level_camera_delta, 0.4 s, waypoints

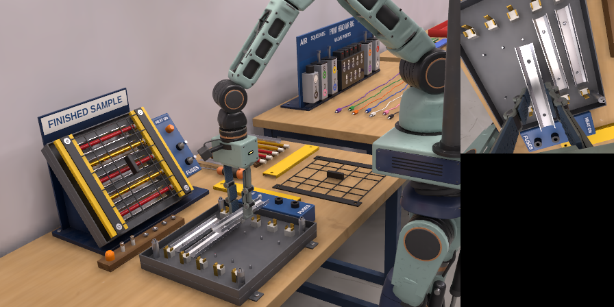R -26 612 1232, 1 100 1, -75 0 66, 31. Base. Camera 714, -3 36 93, 100 8 0

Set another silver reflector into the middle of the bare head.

R473521463499490501497 B500500500
